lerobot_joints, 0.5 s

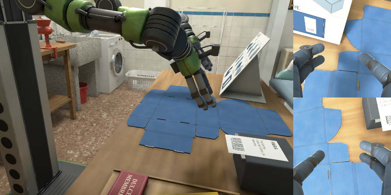R joints 9 28 56 57 -69 58, 745 -205 996, 54 12 -83, -2 -99 -15, 59, tips 0 -39 146, 12 37 147, -12 37 147. L joints 4 23 63 55 -60 56, 748 178 996, 64 -4 -77, 3 -100 8, 60, tips 0 39 145, 12 -38 146, -12 -38 146. Torso joints 815. Base. Camera 715 -779 1206, -23 90 -37, 97 25 3
{"right_j1.pos": 8.5, "right_j2.pos": 28.0, "right_j3.pos": 56.4, "right_j4.pos": 57.0, "right_j5.pos": -68.8, "right_j6.pos": 58.1, "right_grip.pos": 47, "right_thumb_x.pos": 0.0, "right_thumb_y.pos": -39.0, "right_thumb_z.pos": 145.6, "right_index_x.pos": 11.5, "right_index_y.pos": 37.4, "right_index_z.pos": 146.5, "right_middle_x.pos": -11.5, "right_middle_y.pos": 37.4, "right_middle_z.pos": 146.5, "left_j1.pos": 4.0, "left_j2.pos": 23.0, "left_j3.pos": 62.6, "left_j4.pos": 54.9, "left_j5.pos": -59.5, "left_j6.pos": 56.2, "left_grip.pos": 48, "left_thumb_x.pos": 0.0, "left_thumb_y.pos": 39.3, "left_thumb_z.pos": 145.0, "left_index_x.pos": 11.5, "left_index_y.pos": -37.9, "left_index_z.pos": 146.5, "left_middle_x.pos": -11.5, "left_middle_y.pos": -37.9, "left_middle_z.pos": 146.5, "t1.pos": 815.1, "forward.pos": 0.0, "left.pos": 0.0, "turn_left.pos": 0.0}

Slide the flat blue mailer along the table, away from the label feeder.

{"right_j1.pos": 8.5, "right_j2.pos": 28.2, "right_j3.pos": 54.9, "right_j4.pos": 57.4, "right_j5.pos": -68.1, "right_j6.pos": 56.9, "right_grip.pos": 47, "right_thumb_x.pos": 0.0, "right_thumb_y.pos": -38.6, "right_thumb_z.pos": 145.5, "right_index_x.pos": 11.5, "right_index_y.pos": 37.7, "right_index_z.pos": 146.6, "right_middle_x.pos": -11.5, "right_middle_y.pos": 37.7, "right_middle_z.pos": 146.6, "left_j1.pos": 4.0, "left_j2.pos": 23.1, "left_j3.pos": 61.2, "left_j4.pos": 55.5, "left_j5.pos": -58.8, "left_j6.pos": 54.9, "left_grip.pos": 48, "left_thumb_x.pos": 0.0, "left_thumb_y.pos": 39.6, "left_thumb_z.pos": 145.1, "left_index_x.pos": 11.5, "left_index_y.pos": -38.9, "left_index_z.pos": 146.5, "left_middle_x.pos": -11.5, "left_middle_y.pos": -38.9, "left_middle_z.pos": 146.5, "t1.pos": 770.4, "forward.pos": 0.1, "left.pos": -0.1, "turn_left.pos": 0.0}
